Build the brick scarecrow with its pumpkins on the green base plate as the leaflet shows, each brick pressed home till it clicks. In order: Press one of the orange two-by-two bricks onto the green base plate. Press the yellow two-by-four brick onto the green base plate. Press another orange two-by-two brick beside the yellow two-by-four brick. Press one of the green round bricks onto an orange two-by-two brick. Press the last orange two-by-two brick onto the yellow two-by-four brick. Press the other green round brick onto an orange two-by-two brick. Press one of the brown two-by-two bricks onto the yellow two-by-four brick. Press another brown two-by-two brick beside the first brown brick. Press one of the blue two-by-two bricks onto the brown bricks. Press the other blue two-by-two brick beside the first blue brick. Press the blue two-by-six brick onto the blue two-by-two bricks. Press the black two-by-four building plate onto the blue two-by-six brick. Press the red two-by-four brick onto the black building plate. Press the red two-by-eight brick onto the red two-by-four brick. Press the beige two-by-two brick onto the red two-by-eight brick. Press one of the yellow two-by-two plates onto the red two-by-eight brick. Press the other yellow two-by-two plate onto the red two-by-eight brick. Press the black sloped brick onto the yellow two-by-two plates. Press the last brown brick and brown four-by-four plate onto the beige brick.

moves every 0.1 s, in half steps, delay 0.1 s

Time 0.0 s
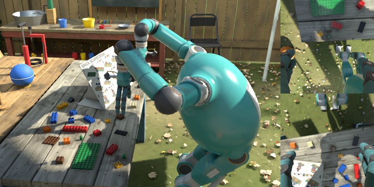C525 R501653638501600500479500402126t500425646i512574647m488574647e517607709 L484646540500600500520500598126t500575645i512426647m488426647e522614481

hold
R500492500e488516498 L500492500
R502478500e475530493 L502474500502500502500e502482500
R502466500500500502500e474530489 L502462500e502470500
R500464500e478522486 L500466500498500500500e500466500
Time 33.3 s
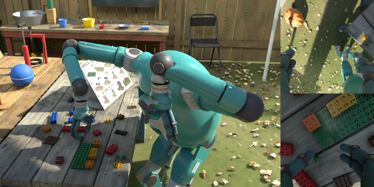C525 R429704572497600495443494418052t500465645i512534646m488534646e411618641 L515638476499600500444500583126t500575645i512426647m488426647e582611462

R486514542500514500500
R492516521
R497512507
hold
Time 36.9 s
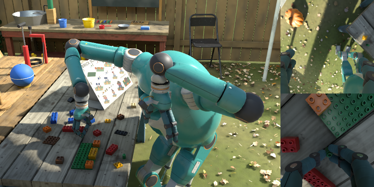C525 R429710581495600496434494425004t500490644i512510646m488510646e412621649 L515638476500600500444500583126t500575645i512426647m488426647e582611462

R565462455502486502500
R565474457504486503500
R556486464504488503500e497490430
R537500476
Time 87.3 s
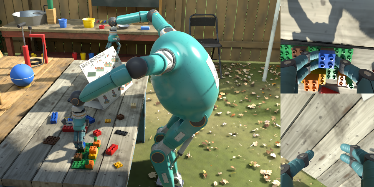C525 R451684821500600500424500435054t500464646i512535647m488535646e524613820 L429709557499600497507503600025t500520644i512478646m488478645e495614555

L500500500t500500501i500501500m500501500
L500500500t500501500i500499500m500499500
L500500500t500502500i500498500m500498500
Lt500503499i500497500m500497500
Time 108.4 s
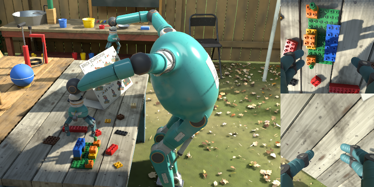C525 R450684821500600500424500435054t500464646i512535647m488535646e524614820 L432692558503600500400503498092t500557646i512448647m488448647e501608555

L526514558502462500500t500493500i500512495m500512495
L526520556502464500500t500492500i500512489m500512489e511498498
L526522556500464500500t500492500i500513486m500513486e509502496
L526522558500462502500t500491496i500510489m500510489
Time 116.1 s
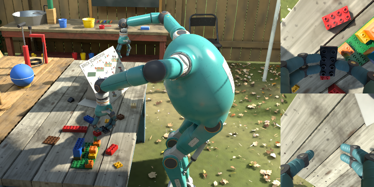C525 R470684808500600500423500436054t500464646i512535647m488535646e544614806 L454701576500600500420500440025t500523630i512481631m488481631e513612542

L456488453498538500500
L456488453498538500500
L455488455500538500500
L455488455500538502500
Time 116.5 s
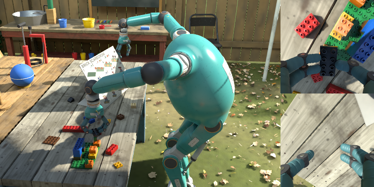C525 R470684808500600500423500436054t500464646i512535647m488535646e544614806 L443699564500600500405500469025t500523630i512481631m488481631e510615542

L454490455500538502500
L456492453498538500500
L461496458498534500500
L466500465500530502500
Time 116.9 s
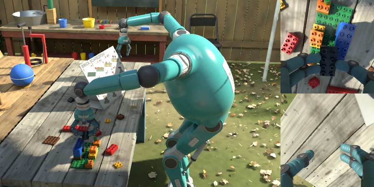C525 R470684808500600500423500436054t500464646i512535647m488535646e544614806 L435697556500600500400500493025t500523630i512481631m488481631e506619543

L474508475500520502500
L485514485498510500500
L493510493
hold
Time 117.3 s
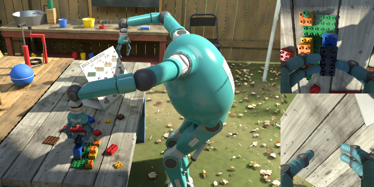C525 R470684808500600500424500436054t500464646i512535647m488535646e544614806 L429698550500600500400500509025t500523630i512481631m488481631e502623544

hold
hold
L500504498
L498508498502498502500
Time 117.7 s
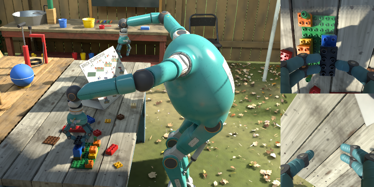C525 R470684808500600500423500436054t500464646i512535647m488535646e544614806 L429698550500600499400500509025t500523630i512481631m488481631e502623544

L498512498
L500512498
L500512500e497494504
L500510500e493498503
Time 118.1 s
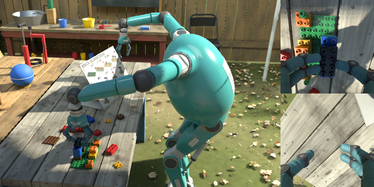C525 R470684808500600500424500436054t500464646i512535647m488535646e544614806 L429701549499600500400499508025t500523630i512481631m488481631e502624544

L500512500
L502520500
L502528500
L502534500
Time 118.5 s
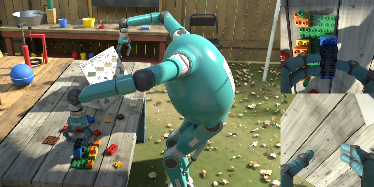C525 R471684808499600500424500436054t500464646i512535647m488535646e544614806 L429702549498600500400498508025t500523629i512481630m488481629e502623545

L502534500
hold
hold
L502516500
L502500500
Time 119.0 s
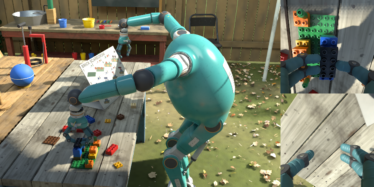C525 R471684808500600500423500436054t500464646i512535647m488535646e544614806 L429702549497600500400497508026t500524628i512481628m488481628e502624545

L502496500498500500500
L502496502497500506500
hold
hold
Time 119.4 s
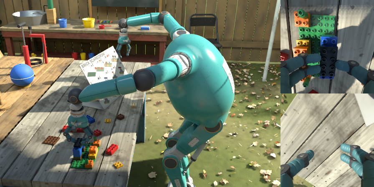C525 R470684808500600500423500436054t500464646i512535647m488535646e544614806 L429701549496600498400496508025t500523630i512481630m488481630e503622544

L500500500
Li500507497m500507497
hold
L500498500502500498500
hold
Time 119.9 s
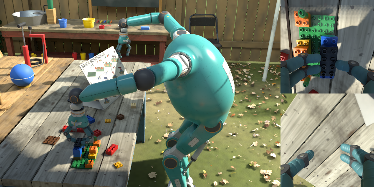C525 R470684808500600500423500436054t500464646i512535647m488535646e544614806 L429701549496600499400496508025t500523630i512481630m488481630e503622544

L498502500
L500506500500500498500
L500514500
L500520500
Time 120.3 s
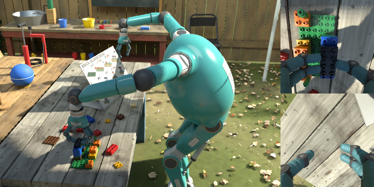C525 R470684808500600500423500436054t500464646i512535647m488535646e544614806 L429702549497600500400497508025t500523630i512481630m488481630e502623544

L500526500
L500534500
hold
L502526500
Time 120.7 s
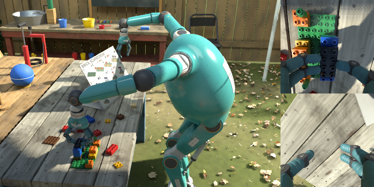C525 R471684808499600500424500436054t500464646i512535647m488535646e544614806 L429703549497600500400497508026t500524629i512481629m488481629e502623544

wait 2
L500512500t500496499i500503500m500503500
L500502500t500499500i500501500m500501500
L500500500t500502500i500499500m500499500
L500500500t500503500i500497500m500497500
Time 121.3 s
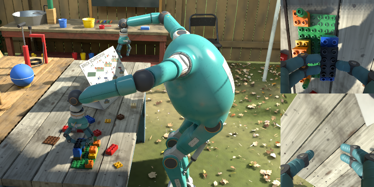C525 R470684808500600500423500436054t500464646i512535647m488535646e544614806 L429703549497600500400497508026t500524629i512481629m488481629e502623544

Lt500505501i500495500m500495500
Lt500505501i500492501m500492501
Li500493501m500493501
Lt500502500i500495501m500495501
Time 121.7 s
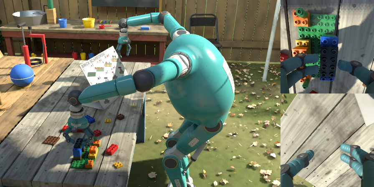C525 R470684808500600500423500436054t500464646i512535647m488535646e544614806 L429703549497600500400497508035t500528629i512477629m488476629e502623544

Lm500497501
L500498500
L500494500
L500490500
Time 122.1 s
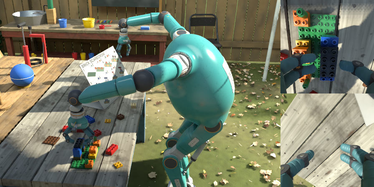C525 R470684808500600500423500436054t500464646i512535647m488535646e544614806 L429703549497600500400498508042t500531629i512472630m488472630e502623544

L500490500
L500490500
hold
hold
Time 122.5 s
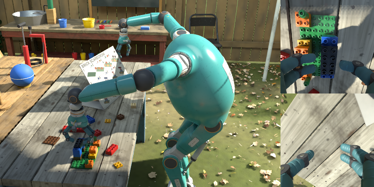C525 R470684808500600500423500436054t500464646i512535647m488535646e544614806 L429701549497600500400497508042t500531629i512472630m488471630e503622544

L500500502
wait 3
Lt500501502i500497502m500498502
Lt500509510i500488510m500488510
Lt500526516i500472516m500472516
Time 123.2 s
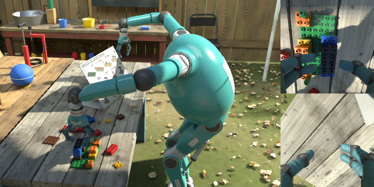C525 R470684808500600500424500436054t500464646i512535647m488535646e544614806 L429700549497600500400497508044t500531631i512470632m488470632e503622544

Lt500533514i500466514m500467514
Lt500530507i500472507m500472507
Lt500519500
Lt500511498i500491499m500491499
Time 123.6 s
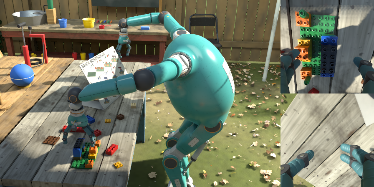C525 R470684808500600500423500436054t500464646i512535647m488535646e544614806 L429700549497600500400497508118t500568647i512433648m488432648e503622544

hold
Lm500497499
L500494500t500489500i500508500m500507500
L500484500t500487500i500512500m500511500
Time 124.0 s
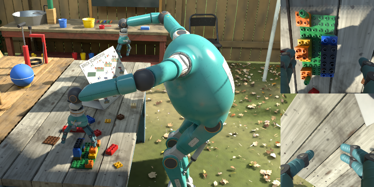C525 R470684808500600500423500436054t500464646i512535647m488535646e544614806 L429700549497600500400498508126t500575645i512427647m488427647e503622544

L506468501t500488500i500511500m500511500
L516452503t500492499i500510499m500510499
L539456507500506500500t500494499i500510499m500510499
L571476513500518498500t500495500i500511500m500510500
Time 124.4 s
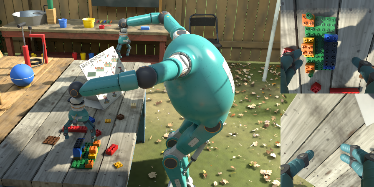C525 R470684808500600500423500436054t500464646i512535647m488535646e544614806 L431693550497600500400497508099t500559646i512443647m488442647e505619544

L590498517499526496500t500494500i500510500m500511500
L596514520499528494500t500493500i500505500m500505500
L594528520501528494500t500492500i500504500m500504500
L590538517501528494500t500502500i500501500m500501500
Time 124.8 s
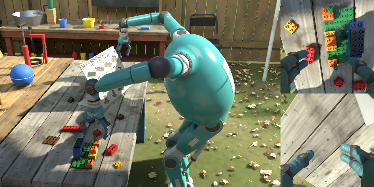C525 R470684808500600500423500436054t500464646i512535647m488535646e544614806 L451693554500600499404500527082t500552645i512453647m488452647e518608541

L577544514499524494500t500499501i500506500m500505500e529482499
L555550510501518496500t500497500i500502500m500502500
L531546506500510498500t500497500m500500499
L514538501500504498500t500494500i500503500m500503500
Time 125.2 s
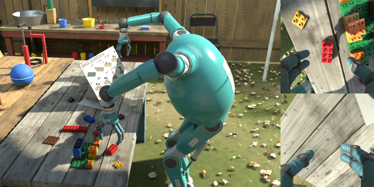C525 R470684808500600500423500436054t500464646i512535647m488535646e544614806 L465703557502600499409503542076t500549646i512456647m488455647e524603542

L504522501t500498500i500499500m500500499
L500510500t500497500i500502500m500503500
Lt500500499i500498500m500499500
hold
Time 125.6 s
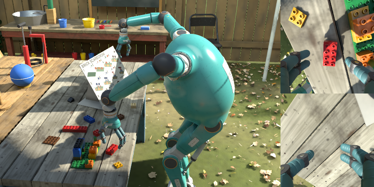C525 R470684808500600500423500436054t500464646i512535647m488535646e544614806 L466707557503600499410503543072t500546646i512457647m488457646e523605541

hold
L498510502t500492500i500509500m500509500
L496520501t500487500i500512500m500512500
L496528501t500488500i500512500m500512500
L496530501t500488500i500512500m500512500
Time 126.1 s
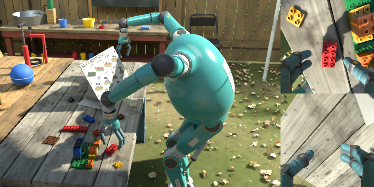C525 R470684808500600500423500436054t500464646i512535647m488535646e544614806 L466709557503600499410503543060t500540645i512462647m488462646e521606541

L498524502t500489500i500512500m500512500
L500514500t500489500i500512500m500512500
Lt500498500i500501500m500501500
Lt500493498i500506498m500506498
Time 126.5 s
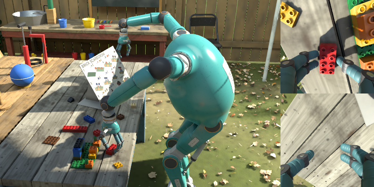C525 R470684808500600500424500436054t500464646i512535647m488535646e544614806 L465715557503600499410503543032t500525645i512476647m488476647e519609541

Lt500483494i500513496m500513496
Lt500474489i500521492m500521493
Lt500475489i500521493m500520493
Lt500475489m500520493
hold
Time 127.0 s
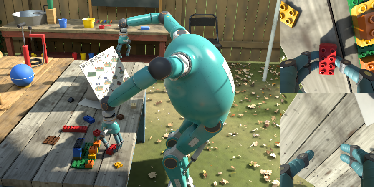C525 R470684808500600500423500436054t500464646i512535647m488535646e544614806 L465715557503600499410503543025t500522644i512479646m488479646e519609541

L500490500
L498478500i500520492
L492460499
L482446497498498500500
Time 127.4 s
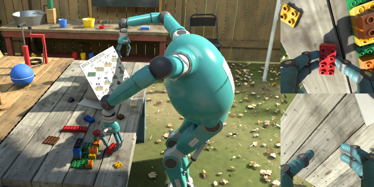C525 R470684808500600500423500436054t500464646i512535647m488535646e544614806 L465711557503600499410503543025t500522644i512479646m488479646e521607541

L461440493500490500500
L437442488500482500500
L422450483500476498500
L414460482500474500500
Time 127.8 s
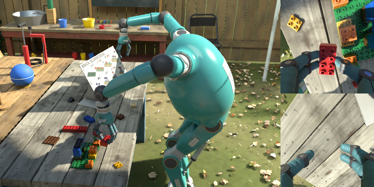C525 R470684808500600500423500436054t500464646i512535647m488535646e544614806 L455699555503600499406503534025t500522644i512479646m488479646e518608541

L412468482500472500500
L412474482500474500500
L422484483500478502500
L437492486498482502500
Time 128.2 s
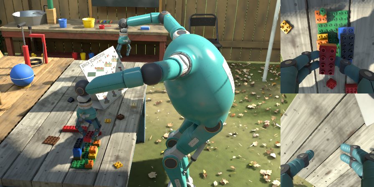C525 R470684808500600500423500436054t500464646i512535647m488535646e544614806 L438692552504600500402504517025t500522644i512479646m488479646e508616543

L459500490498488500500
L479510494
L490510498
L498504500500500502500
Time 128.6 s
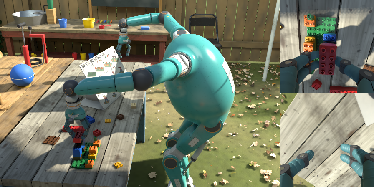C525 R470684808500600500424500436054t500464646i512535647m488535646e544614806 L429692549504600500400504508025t500522644i512479646m488479646e500623545

hold
hold
L500512500
L500522500
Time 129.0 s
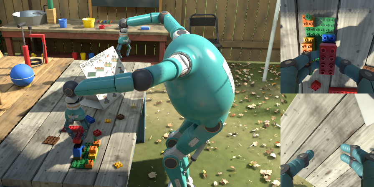C525 R470684808500600500424500436054t500464646i512535647m488535646e544614806 L428692549503600500400503508025t500522644i512479646m488479646e500623545

L502520500
L502512500
L500512500e497494504
L500518500e495496503
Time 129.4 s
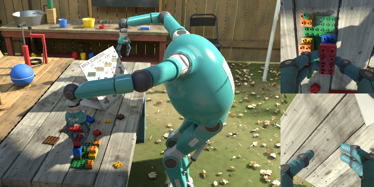C525 R470684808500600500423500436054t500464646i512535647m488535646e544614806 L428696549503600500400503508025t500522644i512479646m488479646e500624545

L500526500500502500500e496506501
L500534500
hold
hold
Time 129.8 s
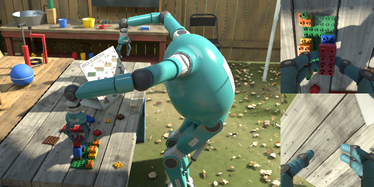C525 R471684808499600500423500436054t500464646i512535647m488535646e544614806 L428697549502600500400502509025t500521644i512479645m488479645e500623546

L500514500t500481493i500516495m500515495
L500502500t500494498i500506499m500505499
L500500500t500501500i500499500m500499500
Lt500502500i500498500m500498500
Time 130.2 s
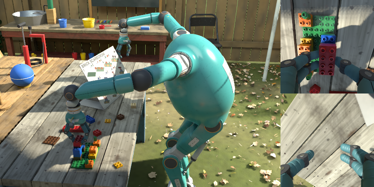C525 R470684808500600500423500436054t500464646i512535647m488535646e544614806 L428697549503600500400503509026t500522644i512478646m488479646e500623546

Lt500503500i500497500m500497500
Lt500503500i500497500m500497500
Lt500512500i500490500m500490500
Lt500510501m500490501
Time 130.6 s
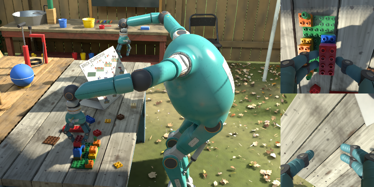C525 R470684808500600500423500436054t500464646i512535647m488535646e544614806 L428697549503600500400503509033t500525644i512475646m488475646e500623546

Li500492500
L500494500t500505501i500494501m500494501
L500482500t500512501i500488501m500488500
L499468506
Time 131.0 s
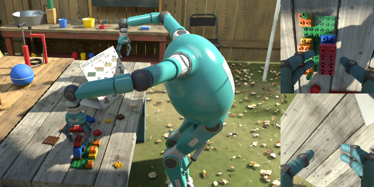C525 R470684808500600500423500436054t500464646i512535647m488535646e544614806 L428697549503600500400503509053t500535645i512465646m488466647e500623546

L494454519
L490454531500508500500
L489472539500522500500
L490490543500532500500
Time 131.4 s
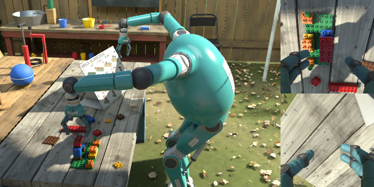C525 R470684808500600500423500436054t500464646i512535647m488535646e544614806 L427688553503600500401503511073t500546646i512456647m488455647e500621546

L490498543500534500500
L490502541500536500500
L488506543500536498500
L488510543500536498500
